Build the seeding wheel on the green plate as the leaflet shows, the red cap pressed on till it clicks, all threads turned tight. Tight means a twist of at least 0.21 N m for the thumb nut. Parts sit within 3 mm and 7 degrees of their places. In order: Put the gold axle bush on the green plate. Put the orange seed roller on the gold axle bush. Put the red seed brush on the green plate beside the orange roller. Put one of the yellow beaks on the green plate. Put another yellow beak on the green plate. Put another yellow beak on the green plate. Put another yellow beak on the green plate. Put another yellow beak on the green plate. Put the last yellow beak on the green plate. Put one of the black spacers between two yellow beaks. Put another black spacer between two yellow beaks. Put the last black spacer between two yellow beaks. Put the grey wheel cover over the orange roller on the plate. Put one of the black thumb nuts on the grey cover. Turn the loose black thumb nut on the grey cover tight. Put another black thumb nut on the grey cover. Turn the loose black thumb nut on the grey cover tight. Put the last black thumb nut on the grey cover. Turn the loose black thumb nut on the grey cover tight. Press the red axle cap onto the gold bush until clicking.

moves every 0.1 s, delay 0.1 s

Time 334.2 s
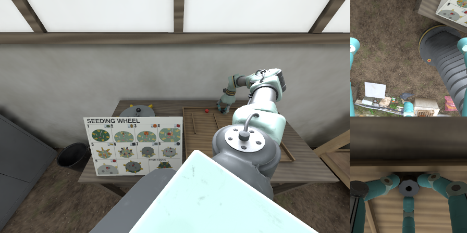C546 R588651408500600500587500451030t500477647i519511647m479512647e585559345 L379561265500600500563500577142t500582647i571459647m429459647e379519196 E450546

Rt500501500i498499500m501499500
Rt500503498i494497497m505497497
Rt500507497i490494495m509495495
R499496498t500509496i488493493m512493494
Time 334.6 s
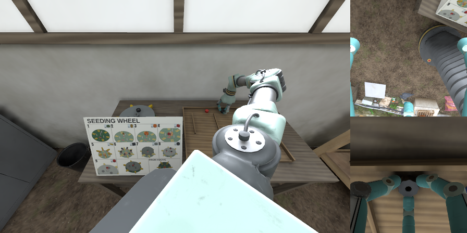C546 R588650408500600500587500451027t500478647i518510647m480511647e585559345 L379561265500600500563500577142t500582647i571459647m429459647e379519196 E450546

R494483497500498501500i489494494m511494495
R486469496500494501500
R467463492500485501500
R446465488500475500500
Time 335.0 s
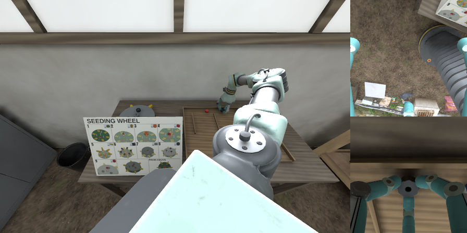C546 R585646407499600500589500454025t500479646i517510646m481511646e589557342 L379561265500600500563500577142t500582647i571459647m429459647e379519196 E450546

R429473484501467500500
R420479483501463500500
R417485482500462500500
R416488482500462500500
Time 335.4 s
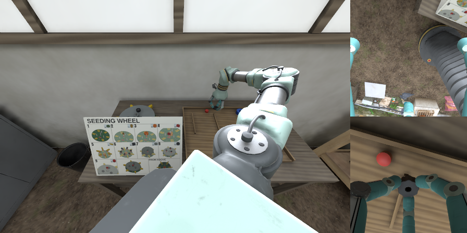C546 R564637403500600500599500487025t500479646i517510646m481511646e590555342 L379561265500600500563500577142t500582647i571459647m429459647e379519196 E450546

R415490482500461500500
R416490481500461500500
R415490481500461500500
R416491481500461500500e458503527 Le500501502
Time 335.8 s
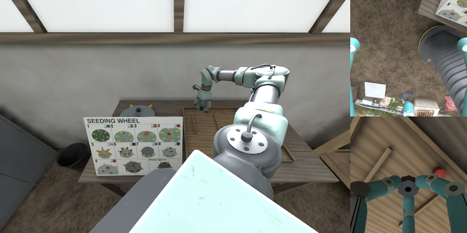C546 R537635397500600500596500529025t500479646i517510646m481511646e582557348 L379561265500600500563500577142t500582647i571459647m429459647e379519196 E450546

R415491481500461501500
R416490482500462501500
R416490482500462501500
R416490481500462500500
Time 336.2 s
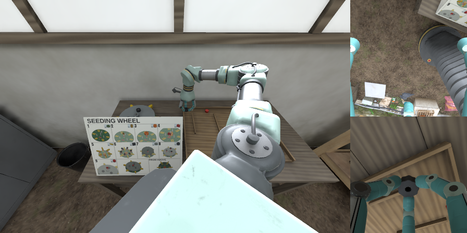C546 R511632391500600500575500566025t500479646i517510646m481511646e567557356 L379561265500600500563500577142t500582647i571459647m429459647e379519196 E450546

R416491481500461500500
R416490481500461500500
R416490481500461501500
R416491481500461501500
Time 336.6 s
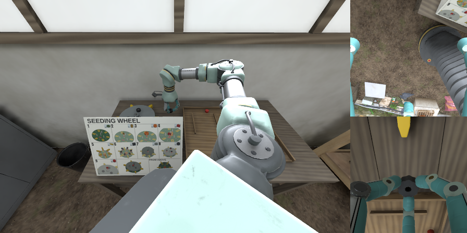C546 R484630386500600500541500591025t500479646i517510646m481511646e546557362 L379561265500600500563500577142t500582647i571459647m429459647e379519196 E450546

R417491481500462501500
R419491481500464500500m510493495
R430491484500468500500
R444493486501474500500
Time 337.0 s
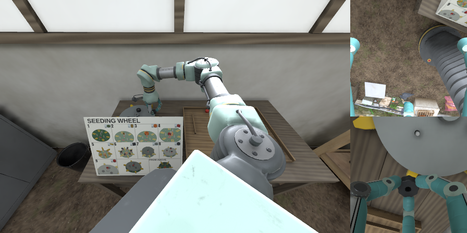C546 R458627380500600499500501600025t500479646i517510646m481511646e523555362 L379561265500600500563500577142t500582647i571459647m429459647e379519196 E450546

R465495491501483501500
hold
hold
hold
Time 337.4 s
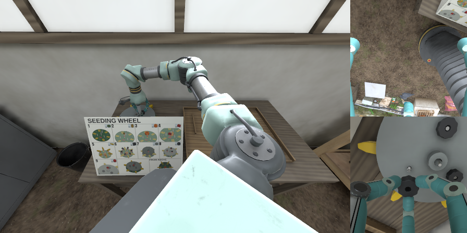C546 R447626377500600500481500598025t500479646i517510646m481511646e515555361 L379561265500600500563500577142t500582647i571459647m429459647e380519196 E450546

R500498499500500500500
hold
hold
hold
